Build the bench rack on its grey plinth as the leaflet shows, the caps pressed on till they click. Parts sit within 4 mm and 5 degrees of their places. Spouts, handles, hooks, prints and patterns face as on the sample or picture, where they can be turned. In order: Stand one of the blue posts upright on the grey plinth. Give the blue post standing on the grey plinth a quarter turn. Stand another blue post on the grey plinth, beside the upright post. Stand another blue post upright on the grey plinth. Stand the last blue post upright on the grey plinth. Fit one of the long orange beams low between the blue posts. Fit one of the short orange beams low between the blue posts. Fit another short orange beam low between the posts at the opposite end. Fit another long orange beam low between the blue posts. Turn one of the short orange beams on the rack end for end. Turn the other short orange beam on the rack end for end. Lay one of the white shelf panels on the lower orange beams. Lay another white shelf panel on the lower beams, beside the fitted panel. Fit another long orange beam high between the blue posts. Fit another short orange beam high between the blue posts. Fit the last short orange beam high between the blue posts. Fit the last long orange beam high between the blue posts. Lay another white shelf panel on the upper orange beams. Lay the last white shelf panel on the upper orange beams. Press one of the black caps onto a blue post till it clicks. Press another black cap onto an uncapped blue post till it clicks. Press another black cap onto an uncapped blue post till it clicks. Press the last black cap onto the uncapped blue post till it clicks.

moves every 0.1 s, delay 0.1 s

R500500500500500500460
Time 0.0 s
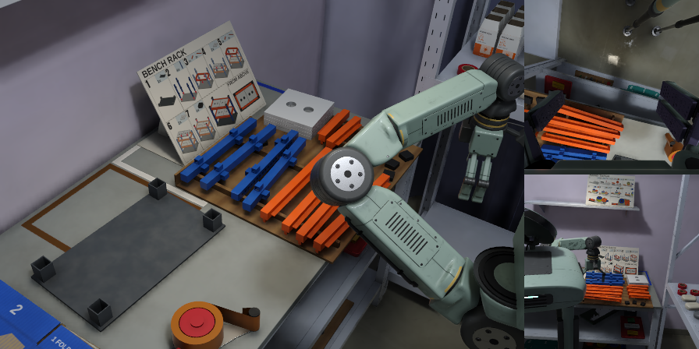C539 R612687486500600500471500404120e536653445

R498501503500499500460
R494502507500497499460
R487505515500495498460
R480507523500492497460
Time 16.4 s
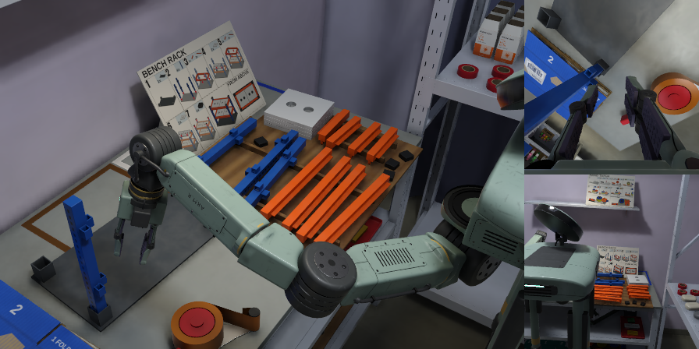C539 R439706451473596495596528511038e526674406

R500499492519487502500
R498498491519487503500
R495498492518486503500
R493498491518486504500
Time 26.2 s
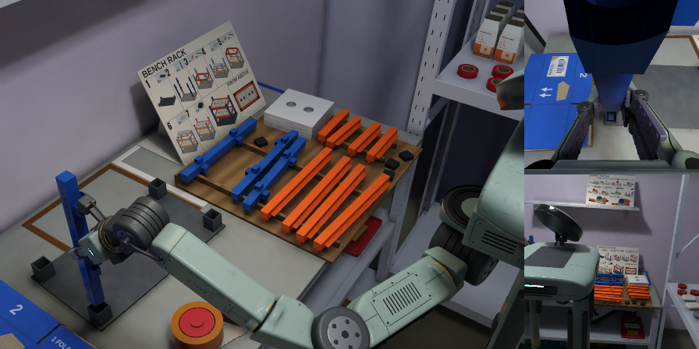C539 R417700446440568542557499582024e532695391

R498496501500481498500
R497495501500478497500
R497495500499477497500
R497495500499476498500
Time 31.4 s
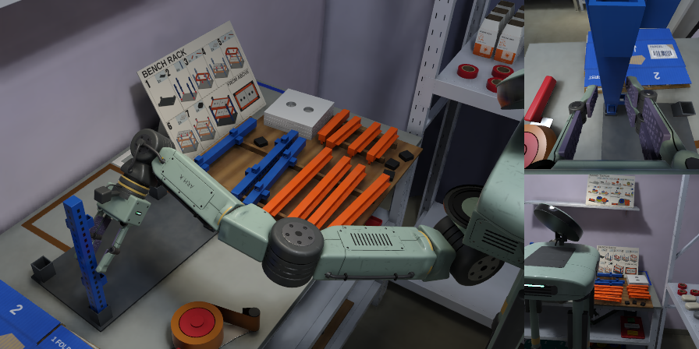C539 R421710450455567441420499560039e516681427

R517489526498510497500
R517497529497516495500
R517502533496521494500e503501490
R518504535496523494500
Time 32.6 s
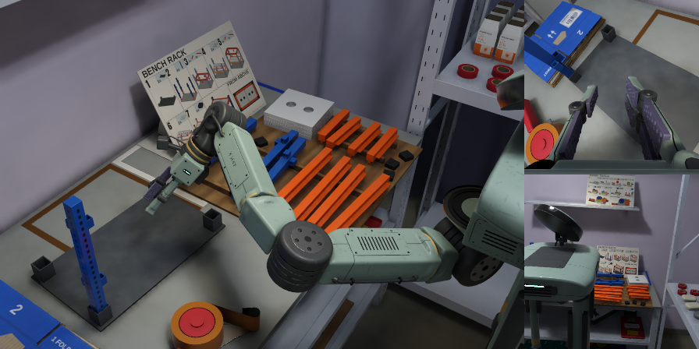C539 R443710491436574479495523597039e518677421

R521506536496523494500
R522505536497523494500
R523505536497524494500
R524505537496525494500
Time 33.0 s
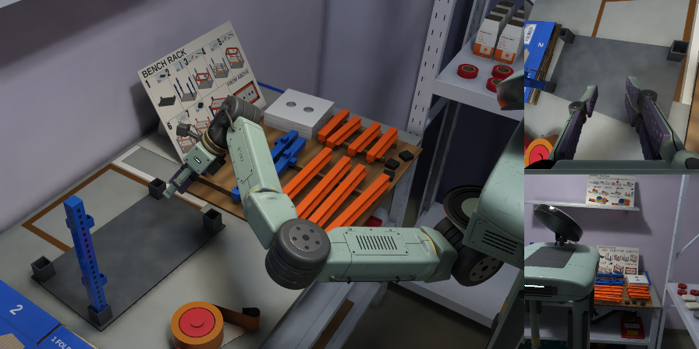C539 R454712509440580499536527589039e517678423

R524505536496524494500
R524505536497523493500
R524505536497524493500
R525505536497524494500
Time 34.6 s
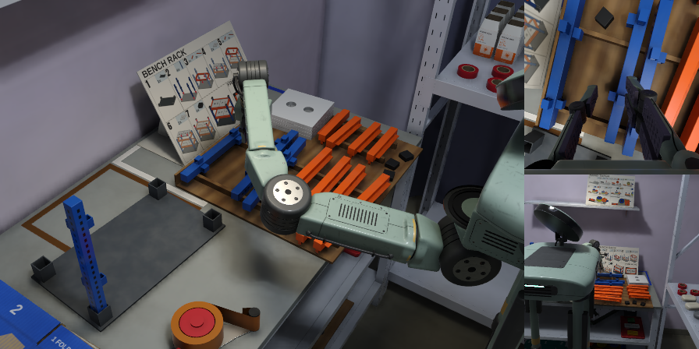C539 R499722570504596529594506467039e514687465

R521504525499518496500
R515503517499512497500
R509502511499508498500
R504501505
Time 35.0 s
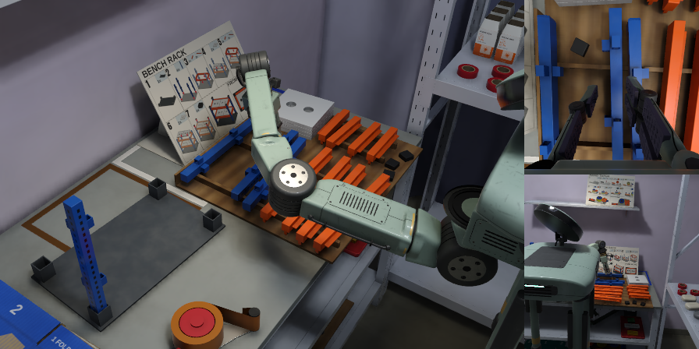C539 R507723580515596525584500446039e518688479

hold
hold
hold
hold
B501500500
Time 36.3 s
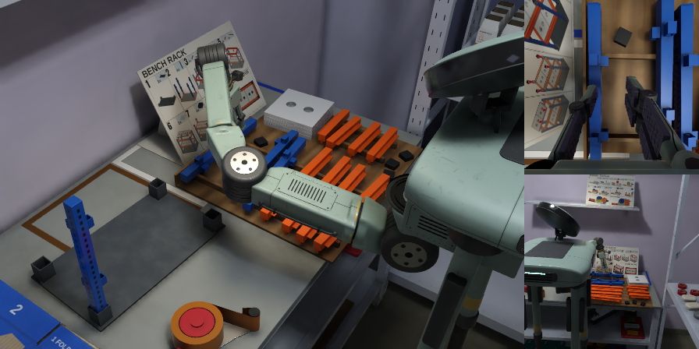C539 R479724589516596524584500445039e493688489

B516504501
hold
hold
hold
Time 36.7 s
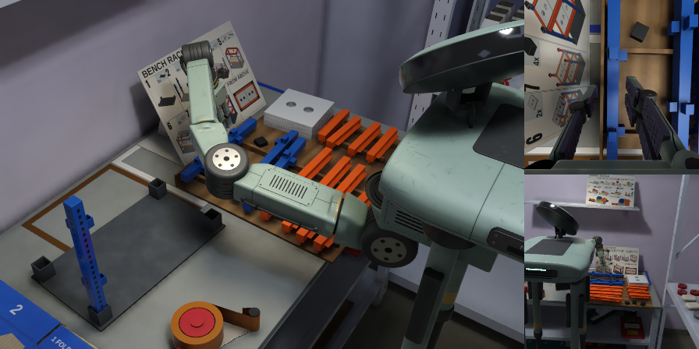C539 R472723591516596524584500445039e484688492

hold
hold
hold
R500504500
R501510501
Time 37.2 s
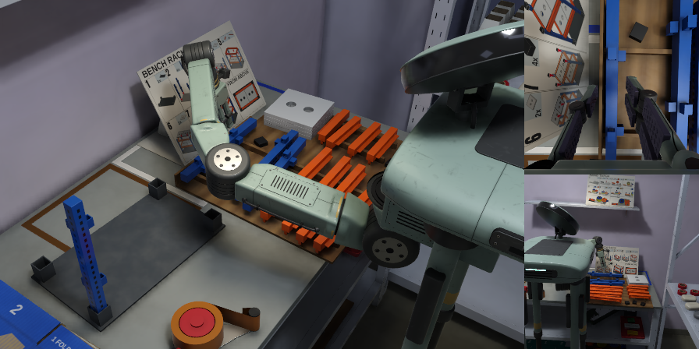C539 R472723591516596524584500445039e484688491

R501517501
R501521501500501500500
R500522500
R500520500
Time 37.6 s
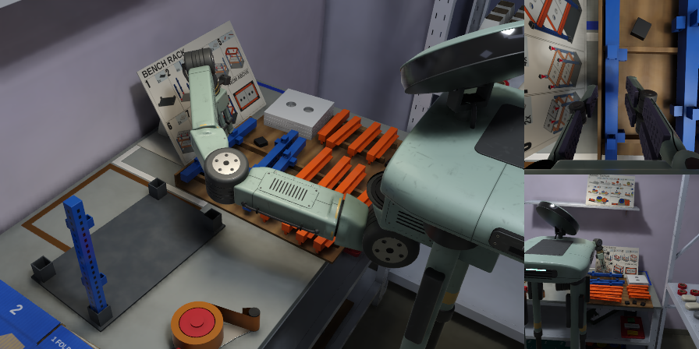C539 R473730591516596524583500445039e484691491

R500517500
R501516500
R500514500
R500511500
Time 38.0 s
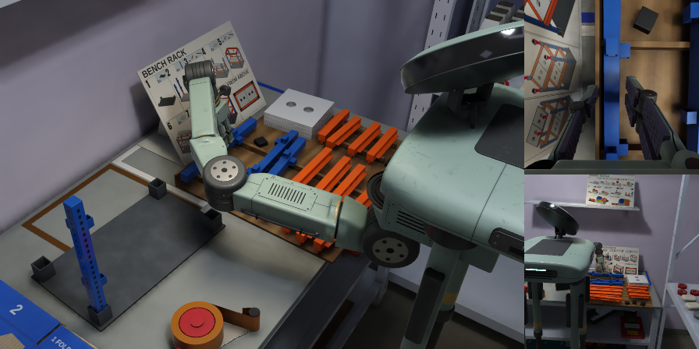C539 R473738591516596524583500445039e483696490

R500506500
hold
hold
R500500500500500500475
hold
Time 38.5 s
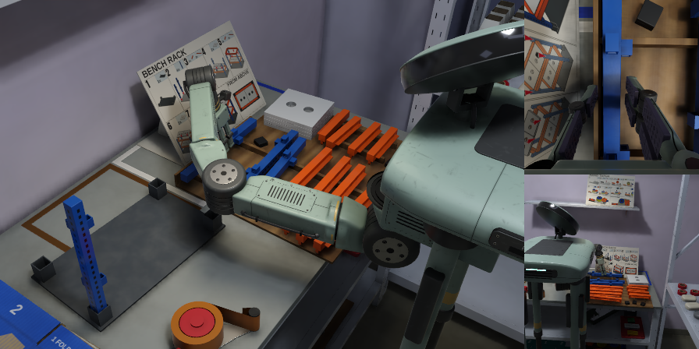C539 R473741591516596524583500445039e483697490

hold
hold
hold
hold
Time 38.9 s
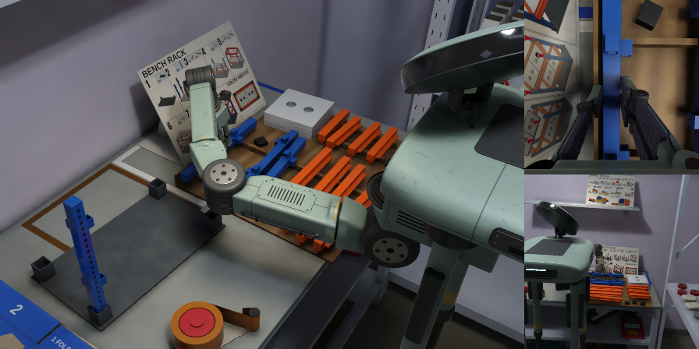C539 R473741591516596524583500445025e483697490

hold
hold
hold
hold
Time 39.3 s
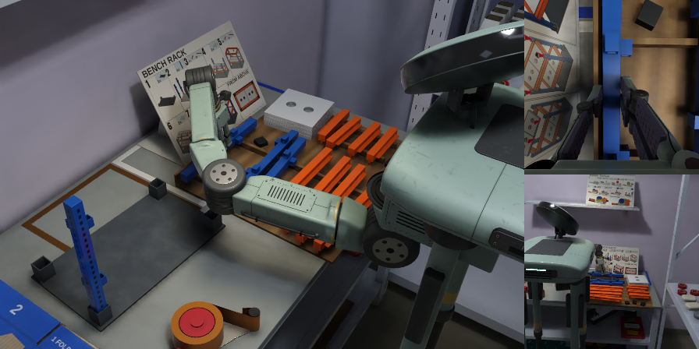C539 R473741591516596524583500445025e483697490

hold
hold
R500497500
R500492500
R500483500
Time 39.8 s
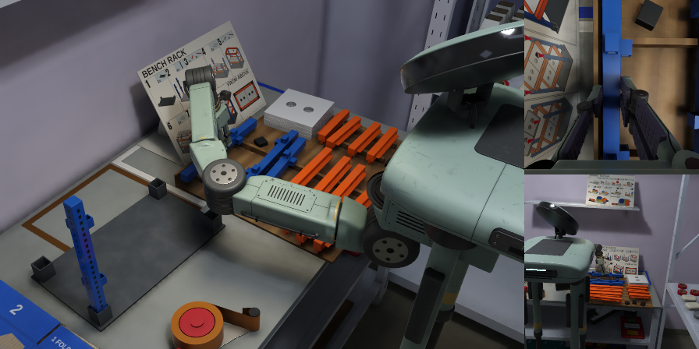C539 R473741591516596524583500445024e483697490

R500476500
R500474500
R500480500
R500488500
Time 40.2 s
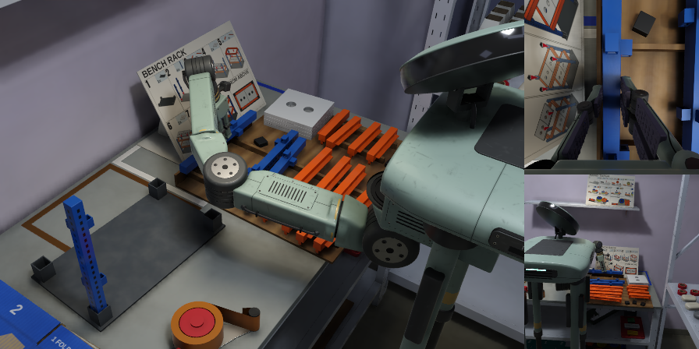C539 R473734591516596524583500445024e483693491

R500494500
hold
hold
R497497496500500501500
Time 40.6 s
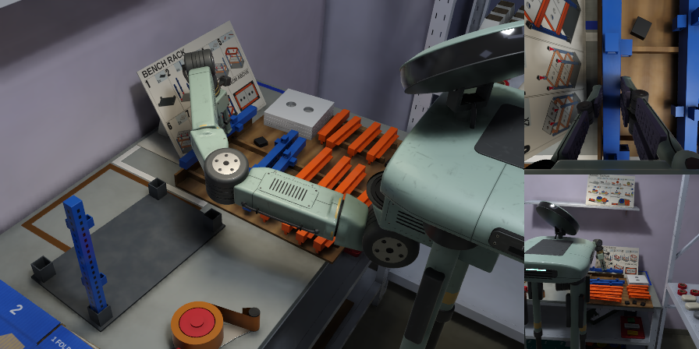C539 R473730591516596524583500445024e484691491

R493494490499500502500
R486489483497501503500
R481485477495502505500
R475480469493502507500
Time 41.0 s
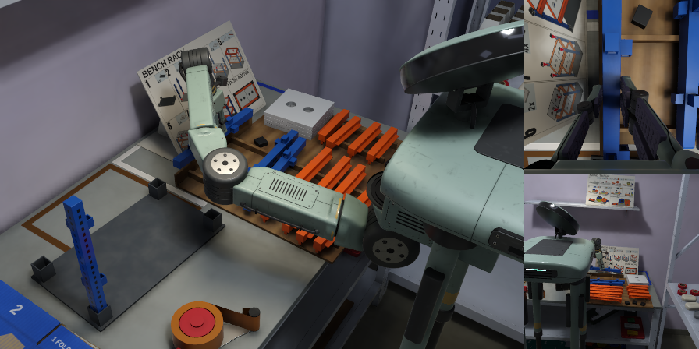C539 R469727586513597521583501444024e483689489

R471478464492502507500
R469477463492502508500
R469478463492502509500
R468477462492501510500
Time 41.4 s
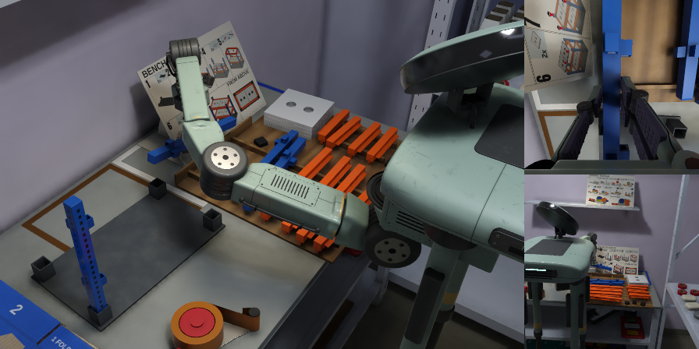C539 R456718571502600510580504441024e483681483

R468477461492500510500
R468479461491500510500
R467480461490501510500
R467481461489500510500
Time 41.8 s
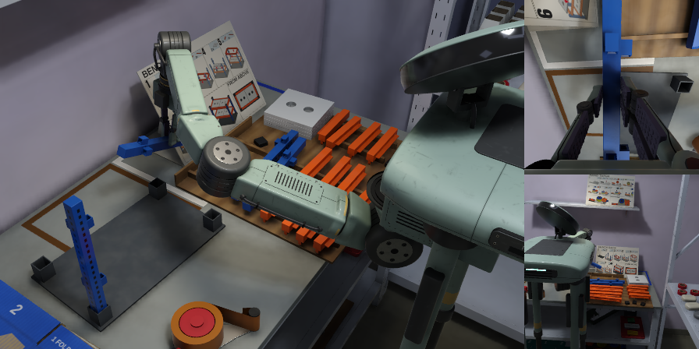C539 R442709554487599497579508439024e483673476

R467482460488500511500
R468483461488500511500
R468484460488499511500
R467487459487498511500
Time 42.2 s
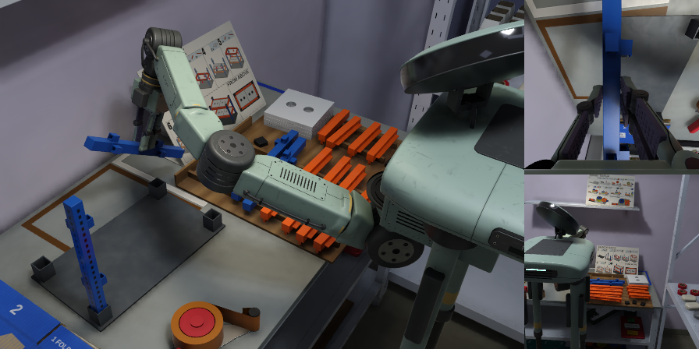C539 R428702537472594480577509437024e484666471

R466488459485498511500
R466489459484499511500e501496495
R466491459484499511500
R466493458484498511500
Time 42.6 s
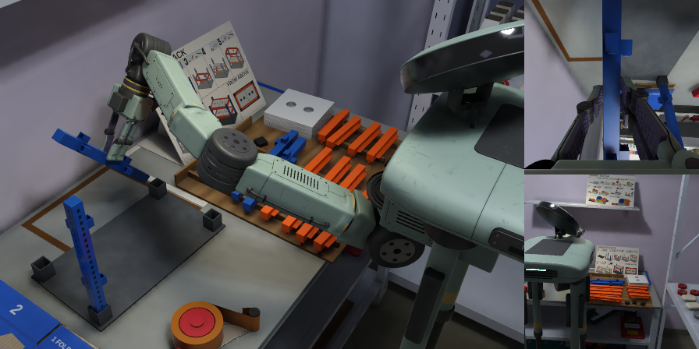C539 R413697519459581459577507437024e485662468

R466493459483498511500
R467494460483498511500
R467495460483498511500
R467496461483498511500
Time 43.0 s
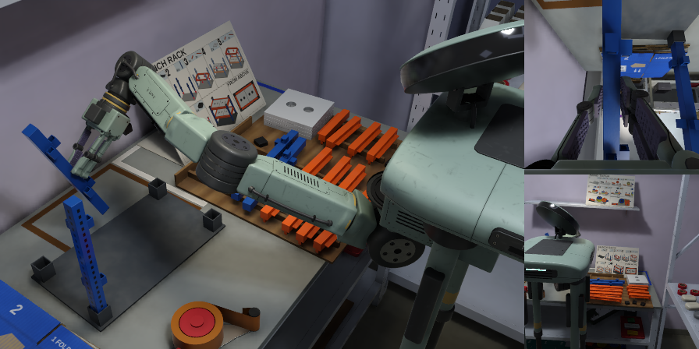C539 R400695503450564442578504438024e485662467

R469497463484498510500
R472497467485499509500
R476497472487499508500
R483498480490500507500
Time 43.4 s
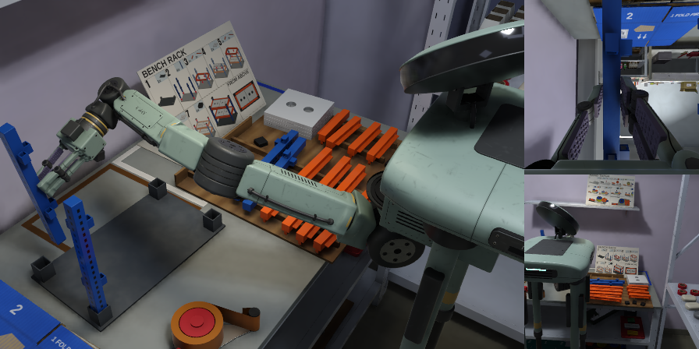C539 R386693485444538426580500440024e484665466

R489499489494500505500
R495499495
hold
hold
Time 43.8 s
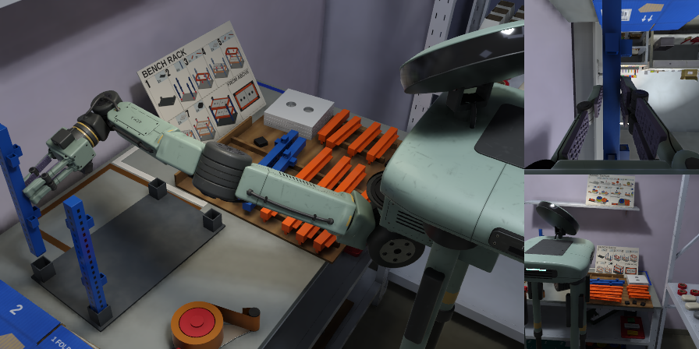C539 R382693480443530424580500440024e483667466

hold
R501499500499500500500
R501500500
R500506500
R500512500499500501500
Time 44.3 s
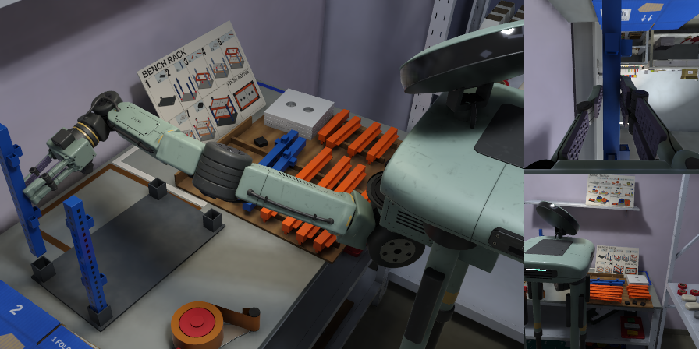C539 R382693480443530423580500440024e483667466

R500518500
R500520500
R500520500
R500518501
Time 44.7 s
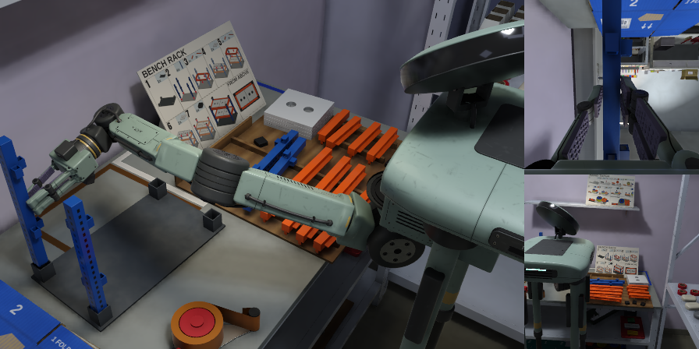C539 R382701480443529423580500440024e482670466

R500517501
R501517500
R501515500
R500512500
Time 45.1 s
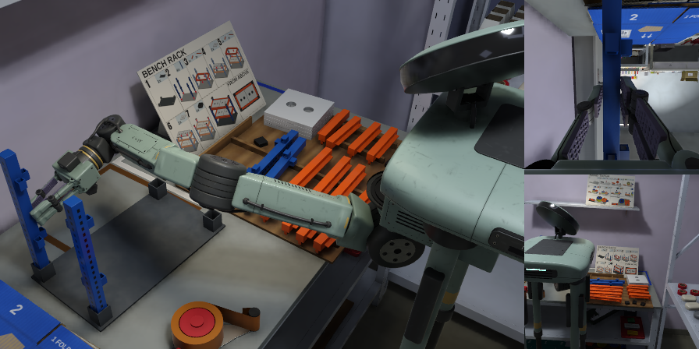C539 R382709481443529423580500440024e481674466

R500507500
hold
hold
hold
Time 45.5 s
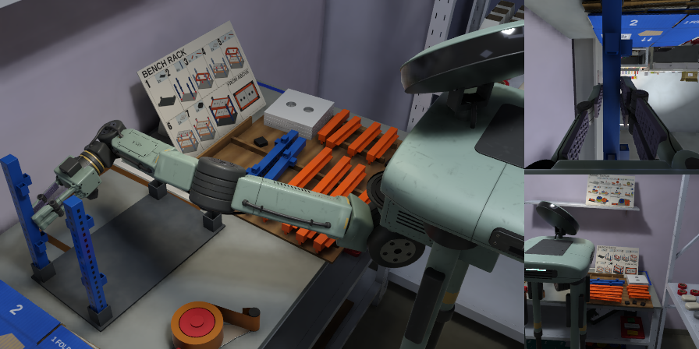C539 R382712480442528423580500440024e481676466

R500501500500501499514
hold
R500500500500500500500
hold
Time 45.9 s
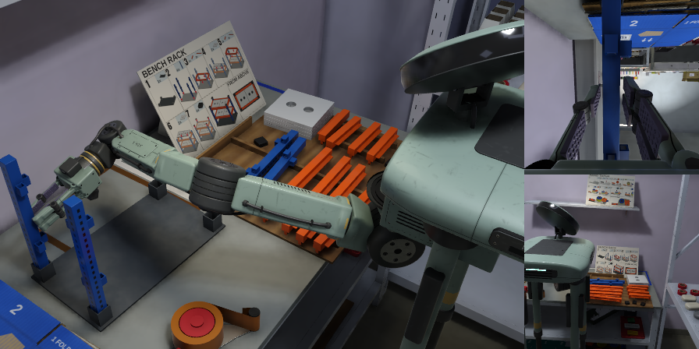C539 R382712480442528424579500439036e481675465

hold
hold
R502499502
R505498506
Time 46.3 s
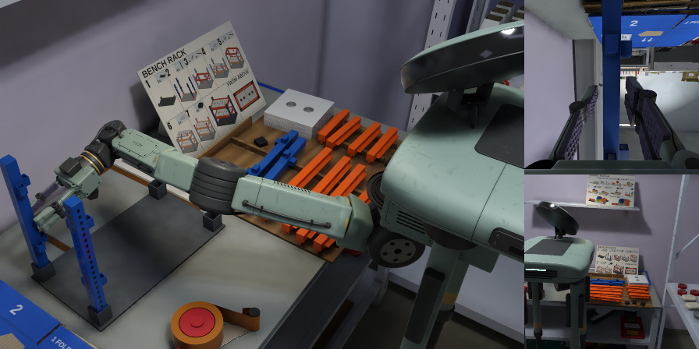C539 R382712481442528424580500440039e481676466

R509495513
R514493519e501498506
R519493523502500499500
R523495524504500498500
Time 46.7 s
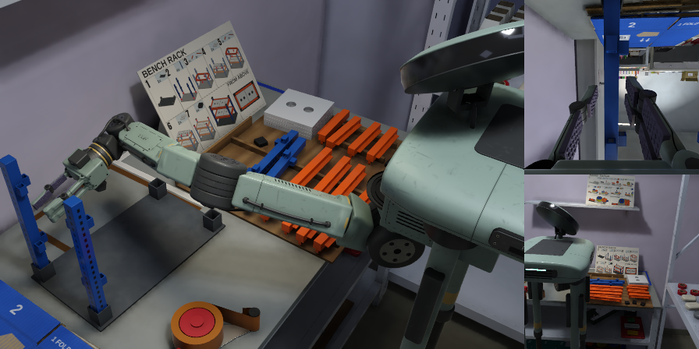C539 R387710487442529424580500439039e481674467

R529499525509501495500
R537505528515501491500
R542508528519502489492
R545509528520502489500
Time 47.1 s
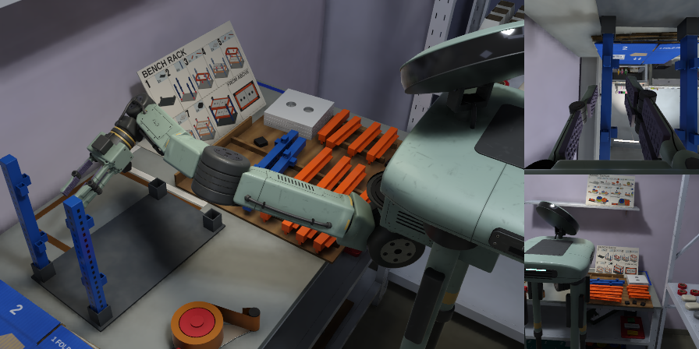C539 R401710499444546431579503438039e482670466

R546509528519501488500
R546510528518501488500
R546510528518500489500e498506487
R546509527518499489500e497509488
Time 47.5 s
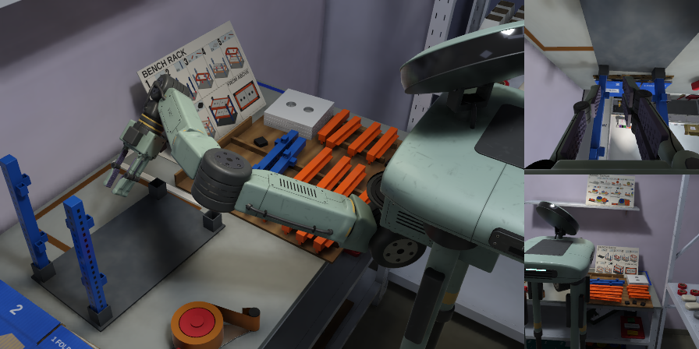C539 R420714511451571449577508437031e483667459

R547508528517499488500e498507490
R547508527516499488500e501498492
R548508528517499488500e501498493
R547506528516499488500
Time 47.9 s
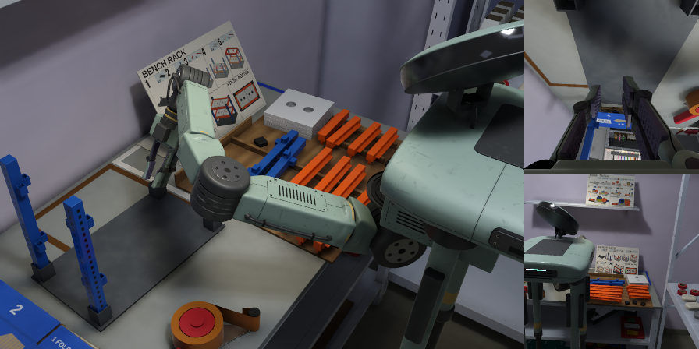C539 R438717521463587466579510440031e483668454

R548506528516499488500
R547506528515498488500
R547506528514498488500
R548505528514499488500
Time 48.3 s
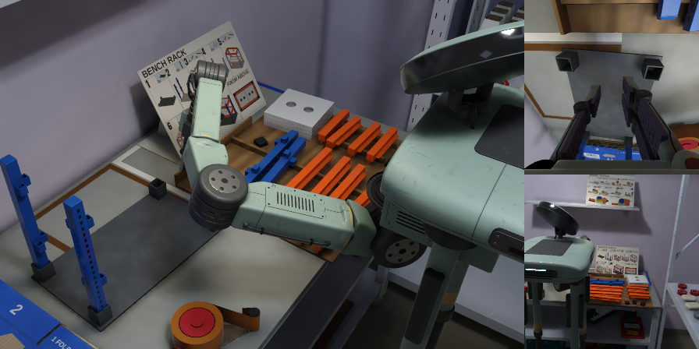C539 R461719535480597489582511444031e482672452

R549504528514499488500
R548504528514498488500
R548504528514498488500
R548504528513498488500
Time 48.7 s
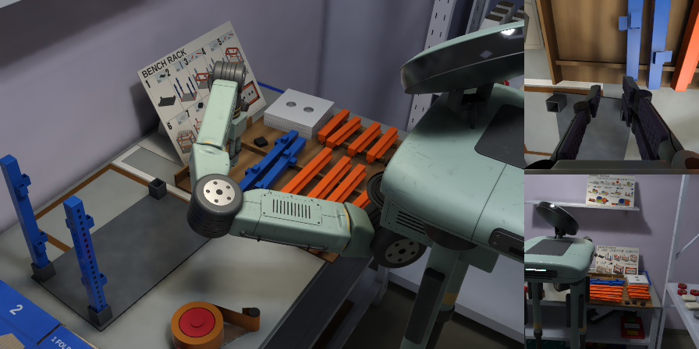C539 R482721547496600509585508448031e480678453

R546504526512498488500
R545504526512498488500e496524508
R541503524512498489500
R536503521511498491500
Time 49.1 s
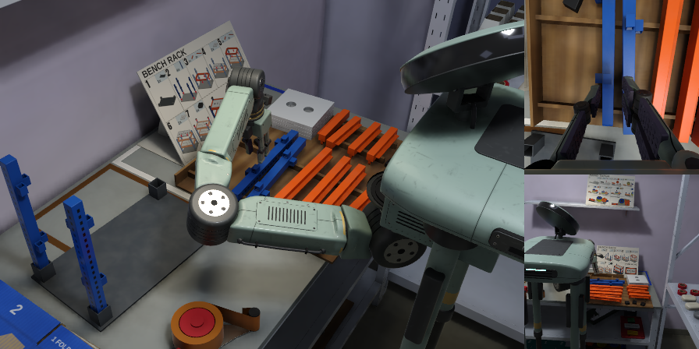C539 R501722558511596526587503451031e478686456

R529502517508499493500
R520501512506500495500
R510501507504500497500
R504500502
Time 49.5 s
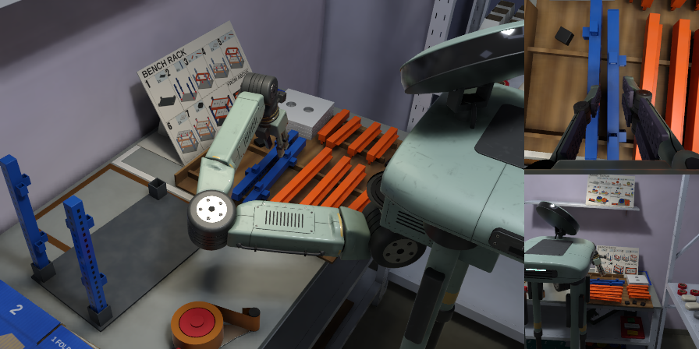C539 R512723564519591537588501452031e478692458

R501500500
hold
hold
R500505500
R500510500
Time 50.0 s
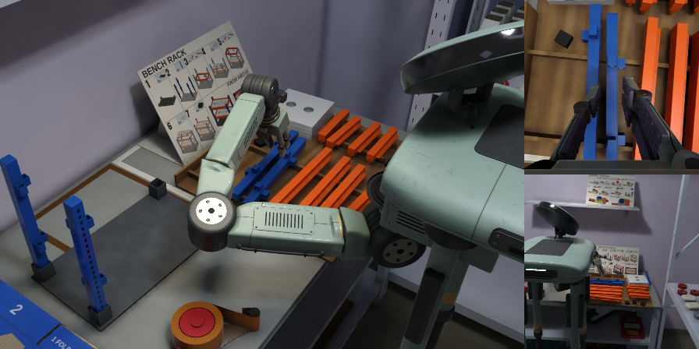C539 R513723565520591538588501452031e478693458

R500517500499500499500
R500522500
R500522500
R500520500
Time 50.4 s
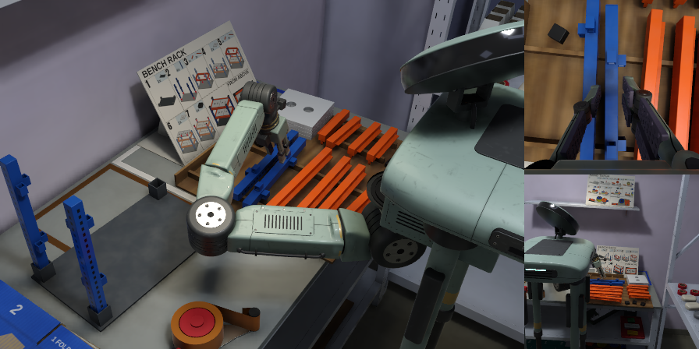C539 R513730565520591537588499452031e478696458

R499517500
R500517500
R500514500
R500511500
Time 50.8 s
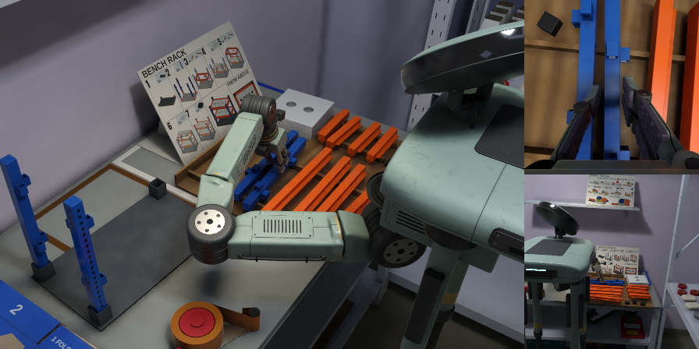C539 R513738565521591537588499452031e478701457

R500506500
hold
hold
R500500500500500500484
hold
